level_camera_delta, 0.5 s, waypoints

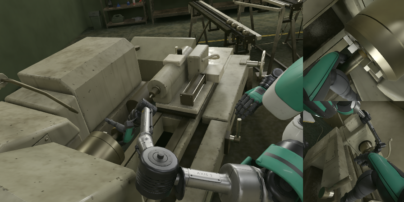R 345 664 799, -50 86 -12, -61 -45 -65, 96, tips 15 -12 123, 21 106 124, 4 106 125, -13 107 122, -28 104 103. L -265 601 692, -93 16 33, -7 -96 28, 95, tips 3 14 121, 21 -104 125, 5 -87 127, -13 -117 119, -37 -111 98. Camera 778, -8 55 83, 99 14 0

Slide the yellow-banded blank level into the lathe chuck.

R500504500t500500500i500499500m500499500l500500500 L512504496500500499501t500500501i500497499m500473497r500504501l505503502
